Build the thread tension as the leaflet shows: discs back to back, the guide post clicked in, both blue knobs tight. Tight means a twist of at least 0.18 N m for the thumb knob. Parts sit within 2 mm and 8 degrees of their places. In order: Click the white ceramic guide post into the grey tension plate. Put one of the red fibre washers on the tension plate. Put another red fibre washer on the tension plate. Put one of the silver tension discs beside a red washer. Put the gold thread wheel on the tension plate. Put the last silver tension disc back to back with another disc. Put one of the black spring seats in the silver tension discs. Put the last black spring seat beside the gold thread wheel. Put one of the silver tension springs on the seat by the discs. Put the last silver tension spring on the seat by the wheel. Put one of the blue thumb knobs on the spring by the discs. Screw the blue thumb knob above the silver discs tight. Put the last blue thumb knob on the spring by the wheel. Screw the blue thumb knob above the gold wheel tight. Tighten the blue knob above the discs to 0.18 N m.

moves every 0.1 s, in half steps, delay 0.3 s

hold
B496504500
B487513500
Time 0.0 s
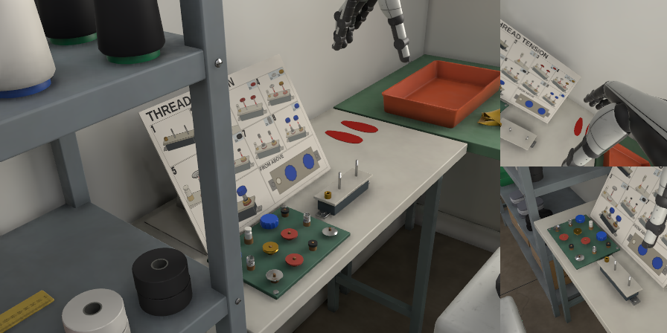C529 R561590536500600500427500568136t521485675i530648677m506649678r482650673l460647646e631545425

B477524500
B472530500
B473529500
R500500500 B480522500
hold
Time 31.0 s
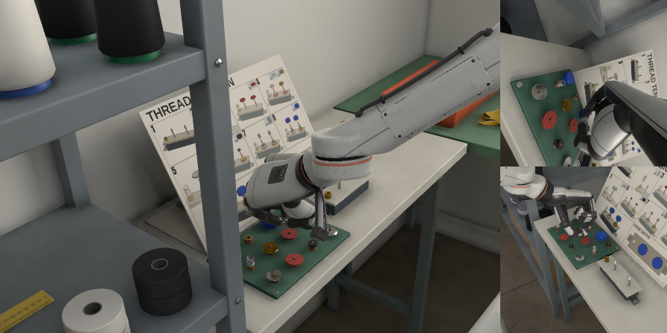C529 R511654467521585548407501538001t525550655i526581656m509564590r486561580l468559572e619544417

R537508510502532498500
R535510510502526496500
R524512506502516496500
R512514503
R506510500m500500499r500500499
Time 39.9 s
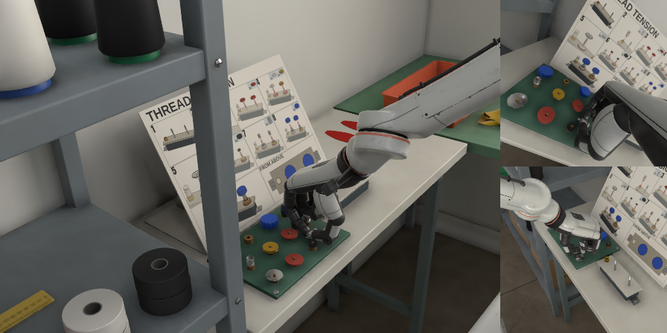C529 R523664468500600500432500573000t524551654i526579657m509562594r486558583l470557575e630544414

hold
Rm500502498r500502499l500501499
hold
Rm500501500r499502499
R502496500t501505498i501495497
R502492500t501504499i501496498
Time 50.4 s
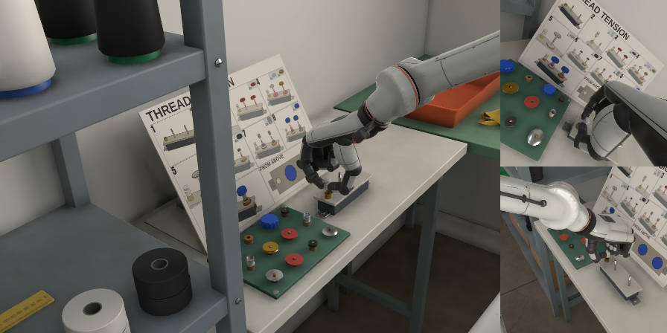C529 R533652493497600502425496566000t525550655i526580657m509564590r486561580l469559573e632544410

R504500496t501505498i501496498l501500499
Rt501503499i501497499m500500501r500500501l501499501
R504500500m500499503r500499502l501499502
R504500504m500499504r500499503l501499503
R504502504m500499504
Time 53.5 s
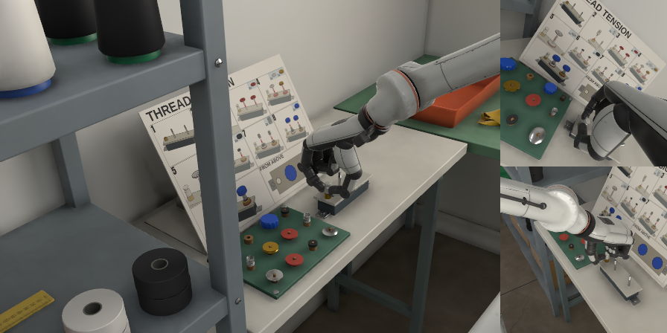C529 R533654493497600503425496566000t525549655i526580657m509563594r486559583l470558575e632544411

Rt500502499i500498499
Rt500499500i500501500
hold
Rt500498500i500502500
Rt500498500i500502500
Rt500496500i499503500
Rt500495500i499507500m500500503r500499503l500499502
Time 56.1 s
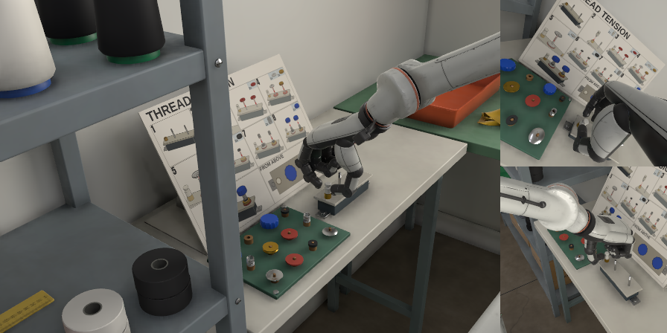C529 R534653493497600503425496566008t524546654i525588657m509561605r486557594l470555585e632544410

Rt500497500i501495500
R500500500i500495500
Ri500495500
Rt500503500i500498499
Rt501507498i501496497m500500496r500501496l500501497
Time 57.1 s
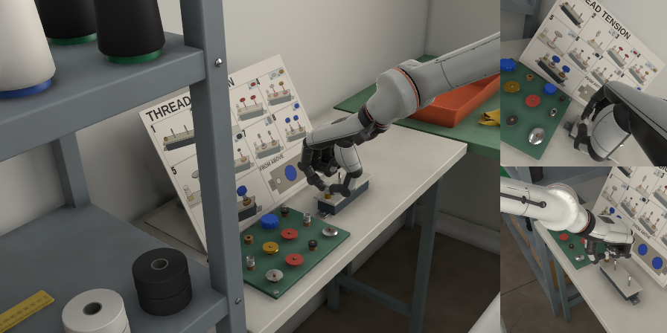C529 R533653493497600503425496566000t524548654i526578657m509561602r486557591l470556582e632544410

Rt501507497m500500496r500501496l500501497
Rm500500496r500501496l500501497
Rm500500496r500501496l500501497
R502504500i502492496m500501497r499501497l500501497
R502508500m500502497r499501497
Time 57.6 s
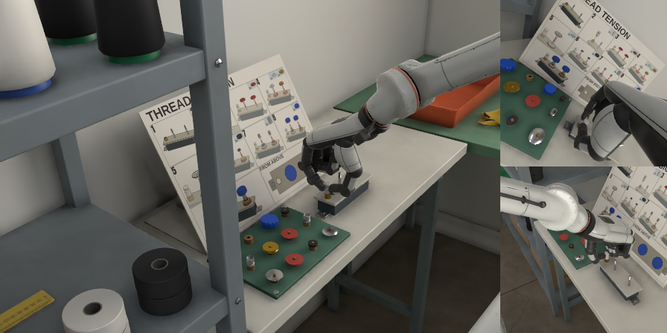C529 R533653493497600503425496566000t524549655i526578657m509561595r486558585l470558577e632544410

R500512500t501508497r499502498
R500516498t501509496i501491495
R502520498t501511496i501490495m500501499r500502499
R502522498
R500500500500500500500
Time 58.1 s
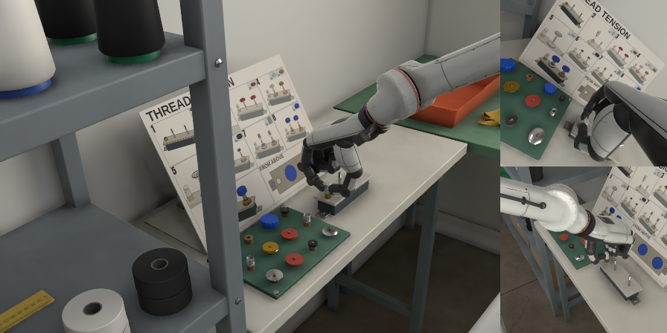C529 R533653493496600503425495566000t524549654i527578656m509563590r486559580l469559573e632544411

hold
hold
R502502500
hold
hold
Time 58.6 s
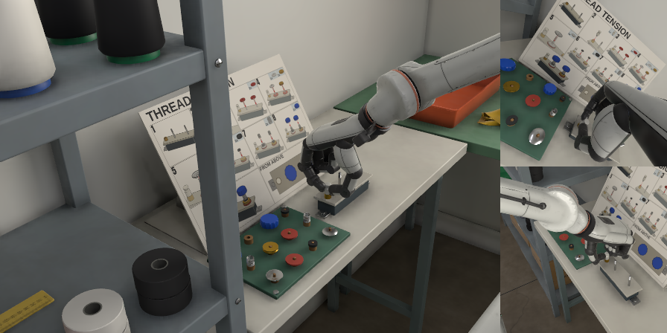C529 R533653493496600503425495566001t523549654i526578657m509564589r486561580l469559572e632544410

hold
R502498500
R502494500
R502492500t502509496i502491495
R502490500t502508497i502492496
Rt502509496i502491494
Rt502510496i502490494
Rt501510495i501489493
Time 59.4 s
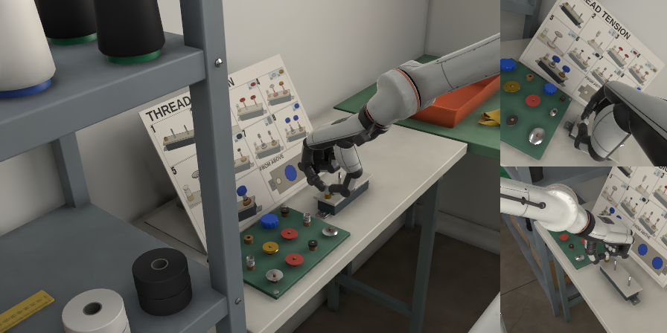C529 R533653493496600503425495566001t524549654i526578657m509564589r486561580l469559572e632544410

hold
Rt501508496i502492495
R500492500498500500500t501503499i501497499
Rt500499500i501500500
R502490500t500499500i500502500
R502492500t500499499i500502499
R502496500t500498499i499503499
R502496500t500495500i499507500m500499503r500499502l500499502
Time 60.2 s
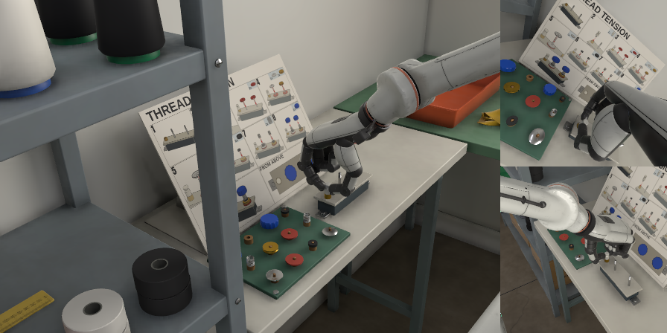C529 R533652493496600502425496566002t524548656i527578658m509564589r486561580l469559572e632544410

R502490498t500490500i498512500m500499508r500496505l501498505
R500484496t499487500i498515500m500499508r500497509l500498504
R495478492500496498500t499490501i498512499m500500509r500499506l501498508
R485478483500488498500t500497500m500499508r500500504
R472488468500478498500m500499507r500500503l501499505
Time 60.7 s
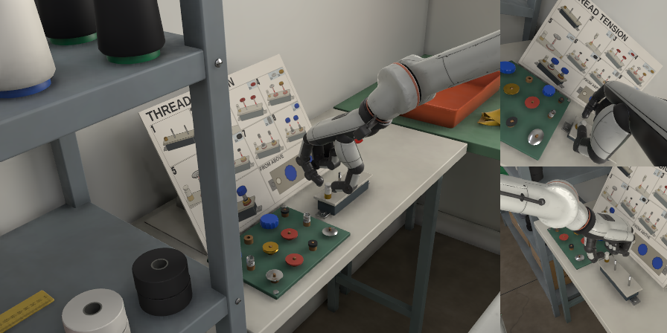C529 R534650493496600502425496566012t524542655i525587657m509563592r486559582l469558575e633544409

R459500453498470498500r500500503l501500503
R453512447498466498500r500500503
R450518445498464500500m500500501r500500503
R452522445496464500500
R453524447496464500500
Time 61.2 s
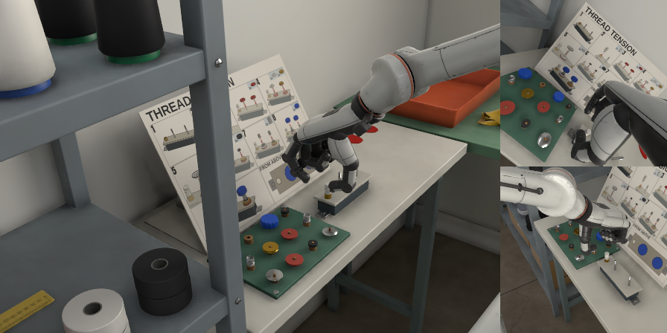C529 R528647486498600502416497554025t524534655i523599656m509562604r486557590l470555583e633544410

R457526453496468500500r500500501
R467528460498472500500
R480524475498484502500
R493520489
R500512496
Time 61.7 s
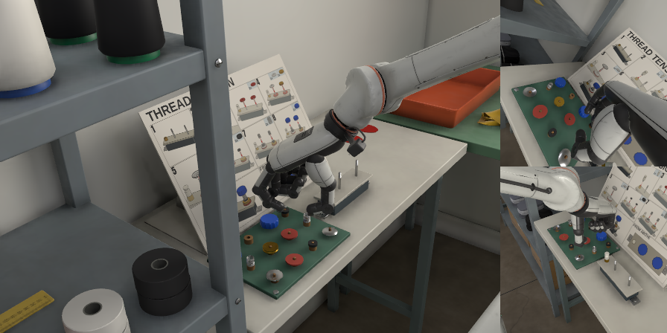C529 R515653471500600501403500523025t524534655i523599656m509562605r486557593l470556584e625544416

hold
hold
hold
R500506500
R500514500
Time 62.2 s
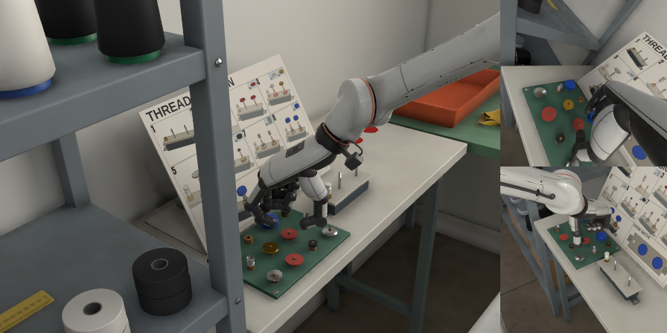C529 R512658468500600500401500516025t524534655i523599656m509562605r486557594l470556584e622544419

R502518500
R502516500
R502514500
R502510500
hold
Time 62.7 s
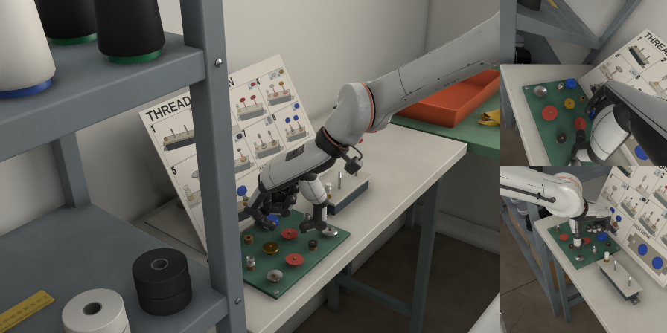C529 R512660468500600500401500516025t524534655i523599656m509562605r486557594l470556584e621544419

hold
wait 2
Rt500504500i500497500
Rt501506500i501495500
hold
Ri500495500
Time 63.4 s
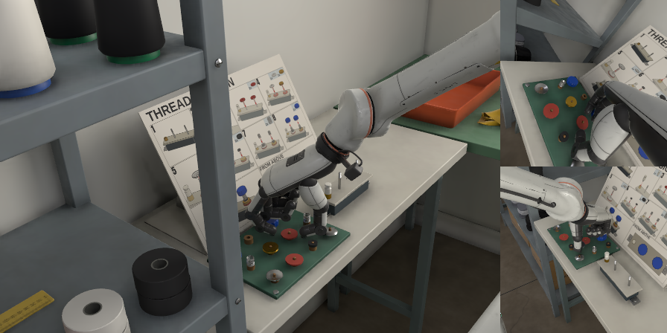C529 R512662468500600500401500516025t524534655i523599656m509562605r486557594l470556584e620544420

Ri500495500
Rt500501500i501495500
Rt500502500i501495500
Rt500503500i501495500
Rt500499500i499500500
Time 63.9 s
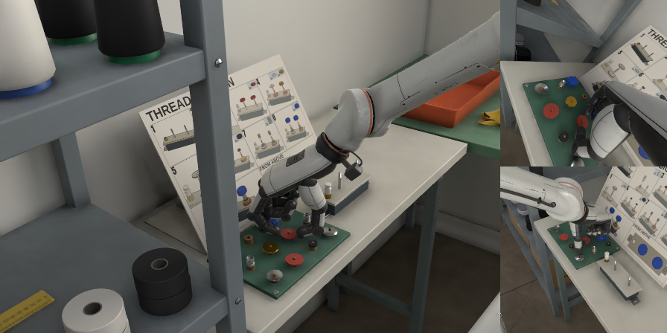C529 R512662468500600500401500516015t525540655i524592656m509562605r486557594l470556584e620544420

Rt500501499i500499499m500500499r500500499
Rt500503498i500497498m500500496r500500496l500500497
Rm500499495
Rt500504499i500496499m500500495r500500496l501500496
Rm500500496r500500496l501501496
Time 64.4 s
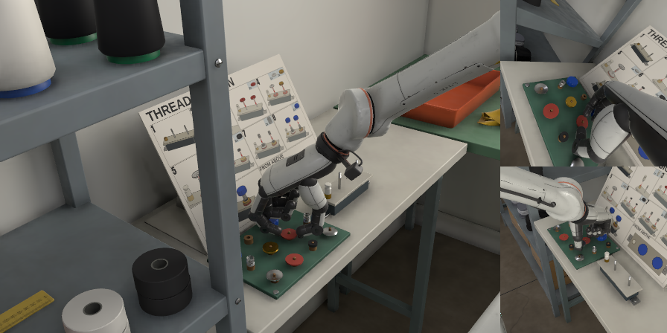C529 R512662468500600500401500516013t524541655i525589657m509562605r486557594l470556584e620544420

Rm500501496r500501496
Rl500501498
R500496500r499502498l500501499
R500490500
R502482500t501504499i501496499m500500499l500500499
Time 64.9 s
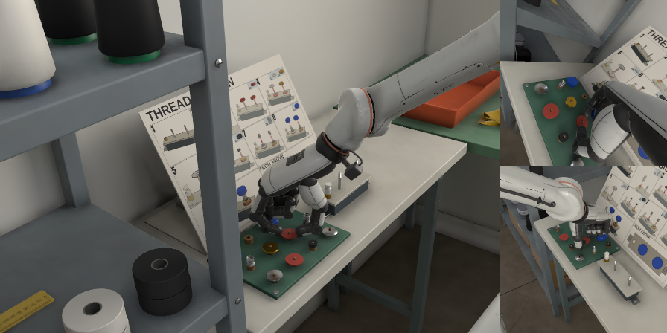C529 R512662468500600500401500516011t524542654i525587656m509562598r486557588l470556579e620544420

R502474500
R506472506500502500500
R513470513500508500500
R526468528500514500500
R537466543500522500500
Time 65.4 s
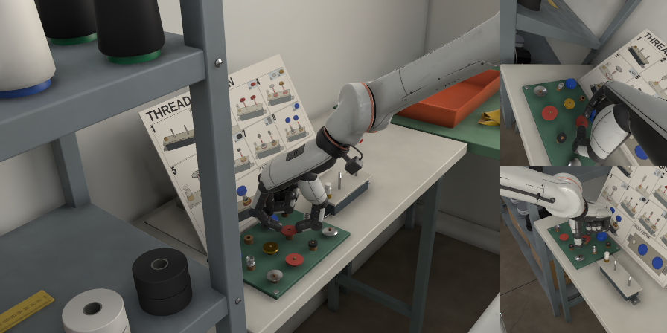C529 R512659468500600500401500516010t525543655i525587657m509562596r486559585l469557577e621544419

R548468555500528500500
R558470562500532498500
R564472568500534498500
R565474572500534498500
R564480570502532498500
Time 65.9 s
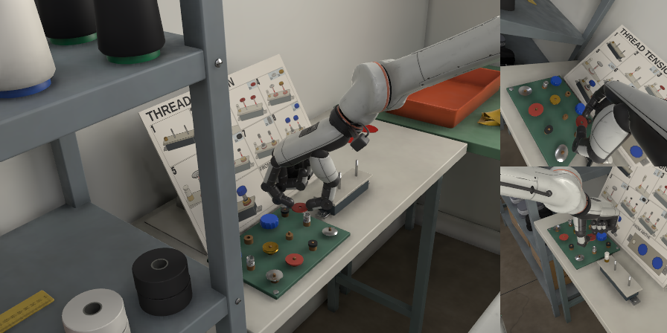C529 R519650477499600500405499532010t525543655i525587657m509562595r486559585l469557577e628544414

R556484562502528496500
R549492551502524496500
R537498543502518498500
R524506528502512498500
R511512511
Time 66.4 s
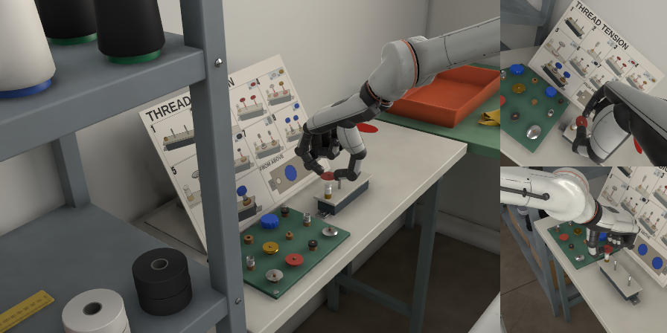C529 R536644495499600499419499559010t525543655i525587657m509562595r486559585l469557577e632544409

R504510502
hold
hold
R502500500
R502502502
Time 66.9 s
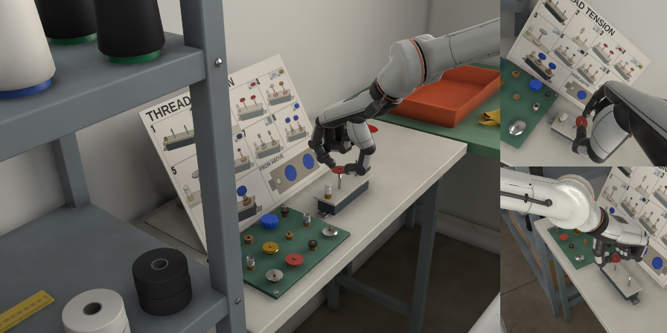C529 R541646501499600500425499566010t525543655i525587657m509562595r486559585l469557577e632544409

R502504504
R500506504
hold
R502504500
R502504498
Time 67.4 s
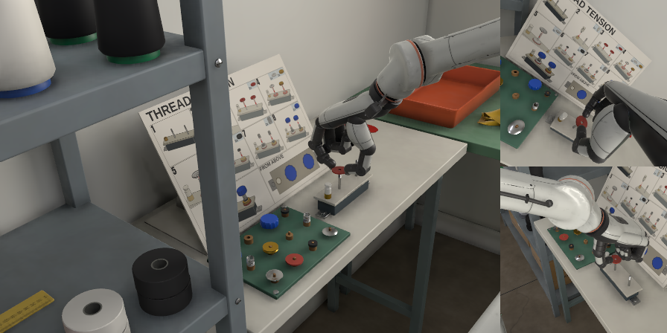C529 R541646502500600500425499566010t525543655i525587657m509562595r486559585l469557577e631544409

R502508498
R500510498
R500498500
R502498500
hold
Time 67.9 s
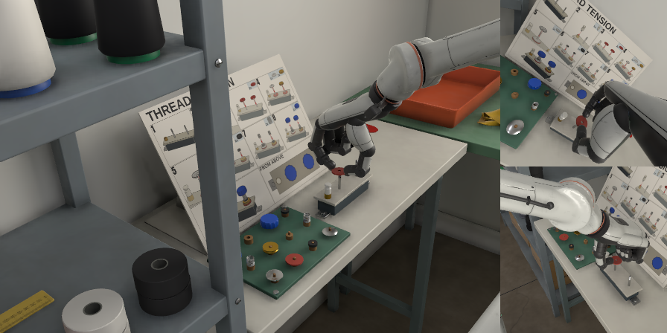C529 R541647502499600500425499566010t525543654i525587657m509562595r486559585l469557577e631544410

Rt499503500i500495498
hold
hold
hold
R500500498
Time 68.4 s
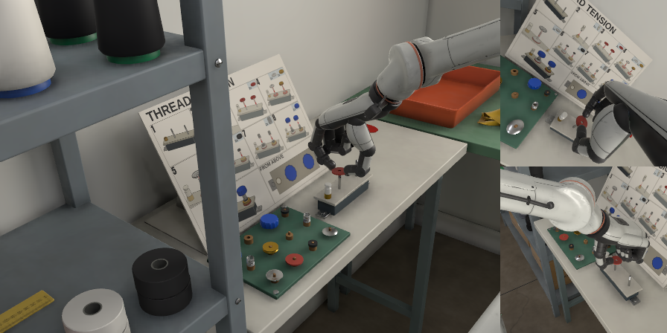C529 R541647502500600500425499566010t525543654i525587657m509562595r486559585l469557577e631544410

hold
R500502498
hold
R502500498
R504500500
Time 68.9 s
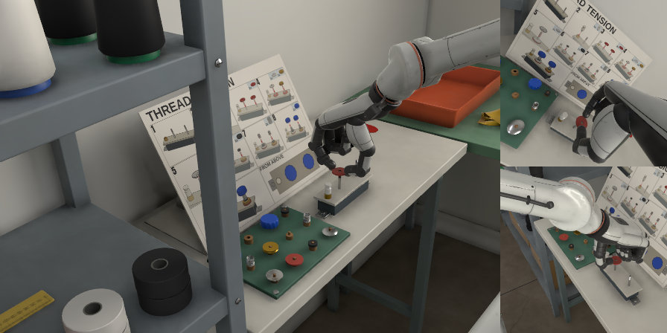C529 R541647502500600500425500566010t524542655i525586657m509562595r486559585l469557577e631544410

R504500502
R502502502
R502502504
R500502504
R502500500
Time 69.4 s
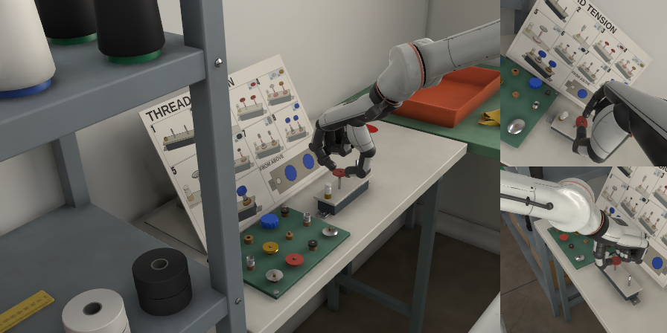C529 R541647502499600500425499566010t525543655i525586657m509562595r486559585l469557577e631544410

R502498498
hold
hold
hold
hold
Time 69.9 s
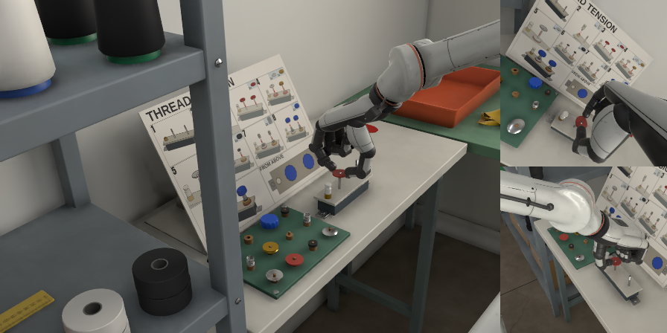C529 R541648502500600500425499566010t525542656i525586657m509562595r486559585l469557577e631544410

R502502500
R502504500
R500504500
hold
R502500500
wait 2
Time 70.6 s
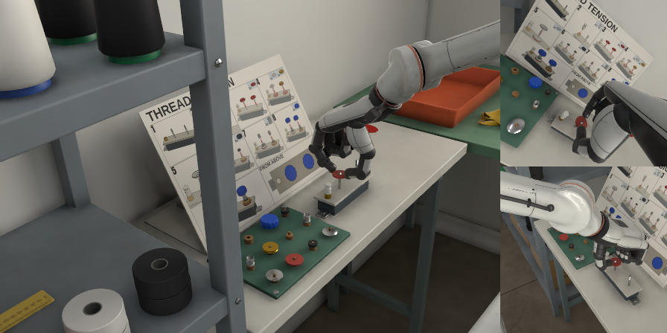C529 R541648502500600500425500566011t525542656i525586657m509562595r486559585l469557577e631544410

R500504500
R498512500
R500520498
R502524498
R502522500
R500520500
R500516500
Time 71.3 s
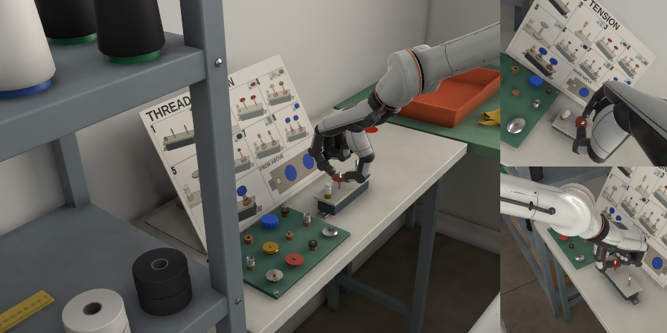C529 R541651502500600500425500566011t525542656i525586657m509562595r486559585l469557577e630544411

R500510500
hold
R502500500
hold
hold
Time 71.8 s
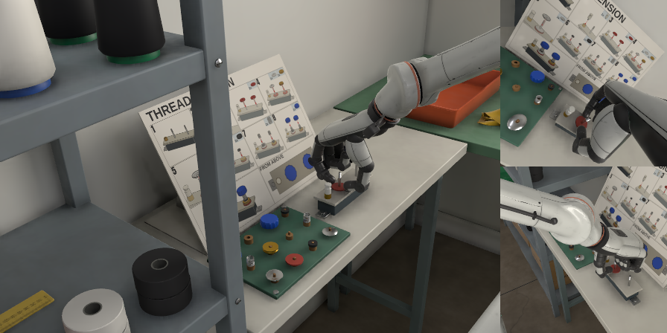C529 R541656502500600500425500566011t524542656i525586657m509562595r486559585l469557577e628544413

Rt500504498i501497498
R500496500t500502499i500498499
Rt500499500i500501500
R500496500
R502496500t500498500i500502500
R502494500t500497500i500503500
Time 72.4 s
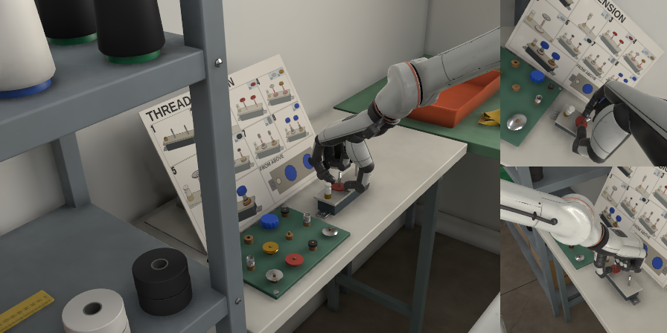C529 R541656502500600500425499566011t525542655i525586657m509562595r486559585l469557577e628544413

R500488500t500496500i499506500m500500502r500500501l500500501
R500482498t499491501i499510500m500500505r500500503l500500502
R498474494500502500500t499494500i499509500m500500507l500500504
R495470486500506500500t499497499m499500506r500500503l500500502
R482470465500512500500m499500505r500500503l501500502
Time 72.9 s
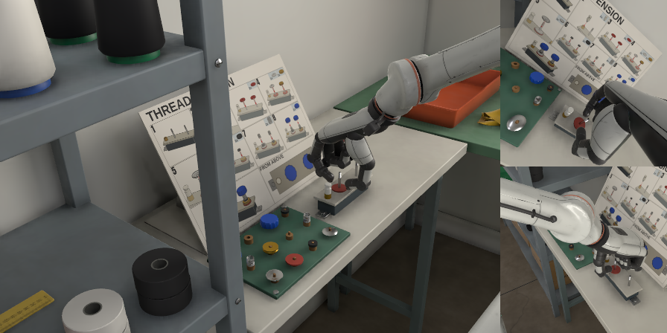C529 R541654502499600500425499566017t524538655i524592657m509562597r486559586l469557578e629544412

R473476446498516500500t500501499r500500503l501500502
R468486436498518500500r500500503
R468496434500518500500l500500502
R466502432500520500500r500499502l500499502
R463506425498522500500
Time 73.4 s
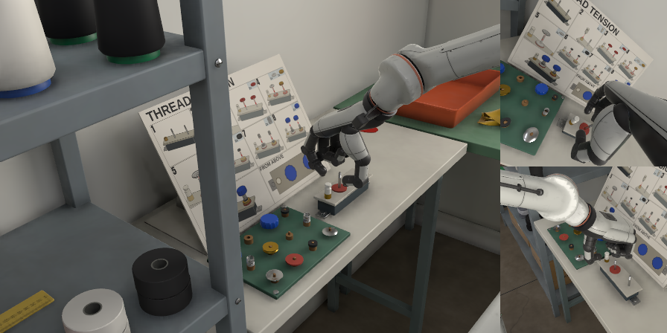C529 R537647493499600500432499573025t523534655i524599657m508562605r486559591l469557582e634545408

R459510421498522500500r500499501l501499501
R456514415498524500500r500499501l501499501
R454518409498526500500
R456518411498526500500
R459520419496522500500
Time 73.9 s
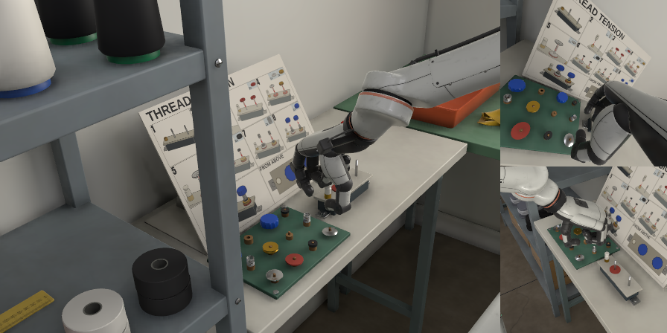C529 R527649472500600501448499586025t524534654i524599657m508562605r486558593l469556584e638545411

R465522430496520500500
R473522446496516498500
R486520469
R495520486496502500500
R500512496
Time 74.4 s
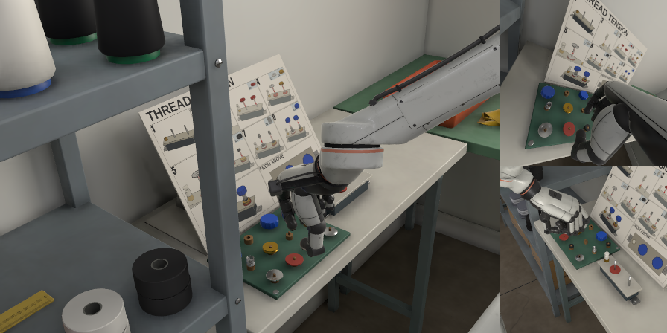C529 R516654450500600502469498595025t524534654i524599657m508562605r486557594l470555585e625544416

hold
hold
R502506502
R500514500
R500518500
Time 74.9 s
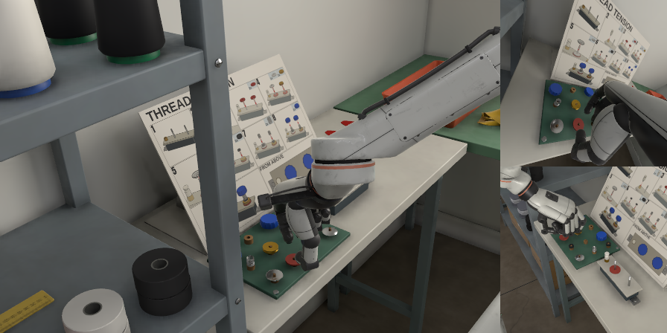C529 R514657447500600500471500596025t524534654i524599657m508562605r486557594l470555585e620544416

R502516500
R502512502
R502508502
hold
R502500500
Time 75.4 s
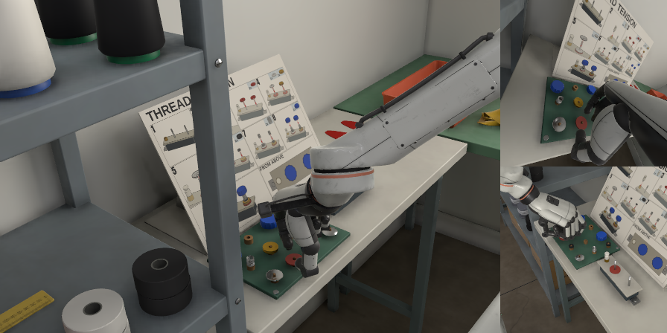C529 R514661447500600500471500596025t524534654i524599657m508562605r486557594l470555585e618544416

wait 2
Rt500504500i500497500
Rt500506500i500495500
Rt501505500i501495500
Ri501495500
Rt501501500i501495500
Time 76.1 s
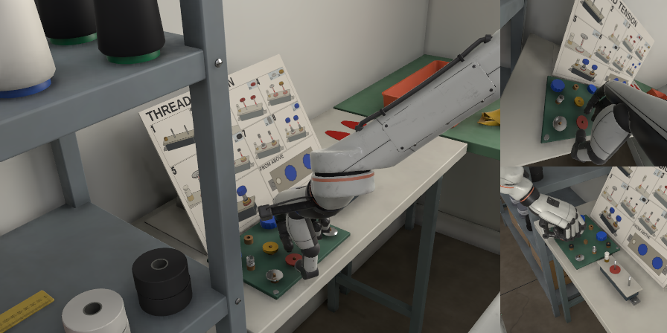C529 R514662447500600500471500596022t524536654i524598657m508562605r486557594l470555585e618544416

Rt500501500i500495500
Rt500502500i500495500
Rt500503500i500494500
Rt500504500i501494499
Rt499500500i500498499
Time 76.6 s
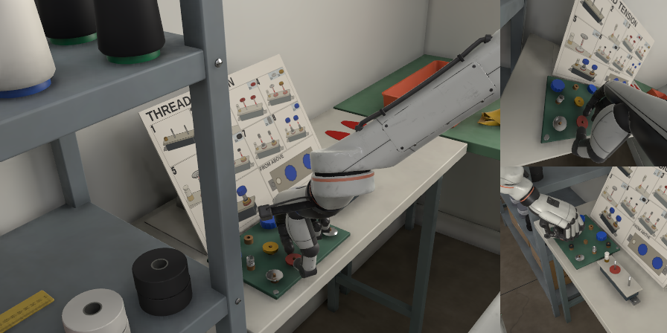C529 R514662447500600500471500596014t525541655i525590657m508562605r486557594l470555585e618544416

Rt500501499i500497498r500500499l501500499
Rt500504498i500495498m500500496r500500496l501501497
Rt501503498i501496498l501501496
Rt501504499i501495499m500500495r500500496l501500496
Rt501505499i501495498m500500496r500500496l500500496
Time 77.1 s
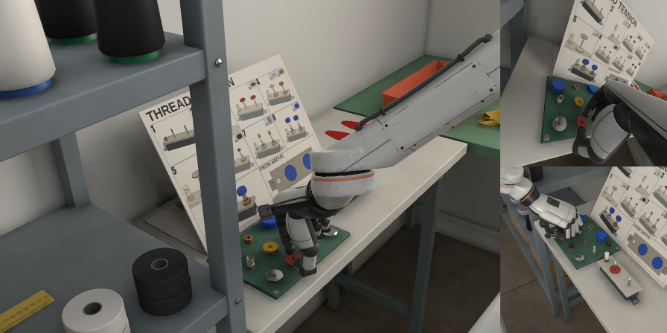C529 R514662447500600500471500596011t524542655i525587657m509562605r486557594l470555585e618544416

Rm500500496r500500496
R500500500m500500496r500501496l500501497
Rt500505498m500500496r500501497l501501497
R500494500
R500488500m500501498r500502498l500501498
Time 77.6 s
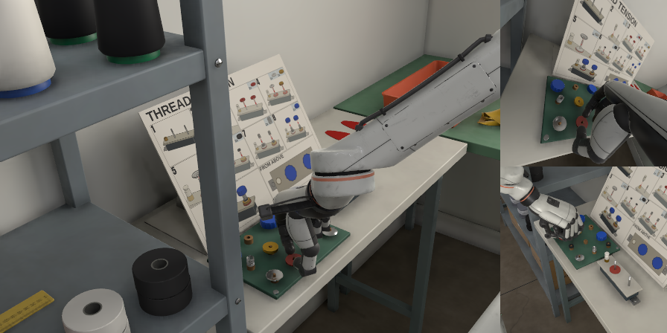C529 R514662447500600500471500596011t525542655i525587657m509562597r486557586l470556578e618544416

R502480500
R504476502t501505498i501494498m500501498r499502498l500501499
R507472511500496500500
R513470521500494500500t501507497i501494497m500500498r499501498l500501499
R523470540500490500500i501494497m500500498r500501498l500501498
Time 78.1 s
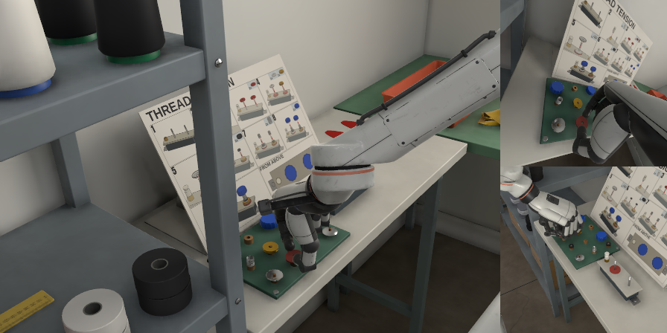C529 R514660447500600500471500596011t524542655i525587657m509563593r486559583l469558575e619544416

R534472558500486500500
R545474575500482500500
R552476588500480500500m500501499r500501499
R556480592500480500500
R556482594502478500500
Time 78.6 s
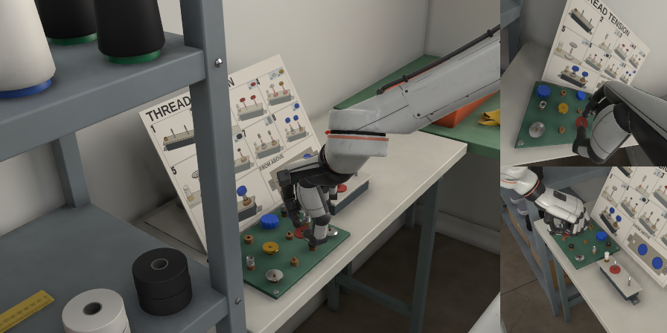C529 R520652458500600500462501592011t524542655i525586657m509563590r486561581l469559573e629544416

R552484590504480500500
R550484586502482500500
R547486579502482500500
R545486579504482500500
R545486575504484500500
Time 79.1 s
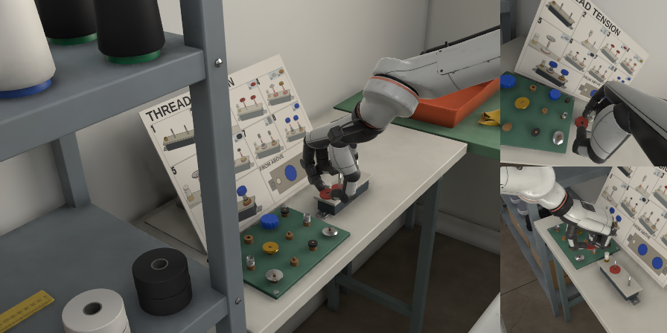C529 R533647480500600499445501583012t524542655i525586657m509564590r486561580l469559573e639545408

R545488575502484500500
R541492571502484500500
R538498565502486500500
R534500556502488498500
R525506542502492498500
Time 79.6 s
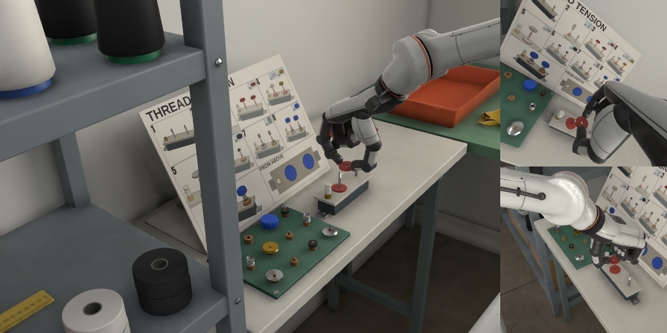C529 R546643503500600499430501572012t524542655i525586657m509564590r486561580l469559573e634545406

R515512521
R506512506
R504504502502500500500
hold
hold
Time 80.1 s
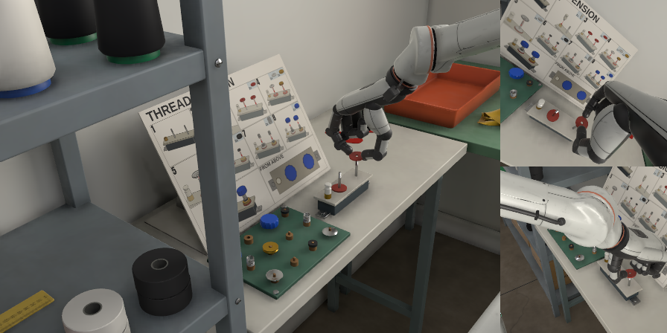C529 R552645514500600499425500566012t524542655i525586657m509564590r486561580l469559573e628544412

R500500498
hold
hold
R500498498
hold
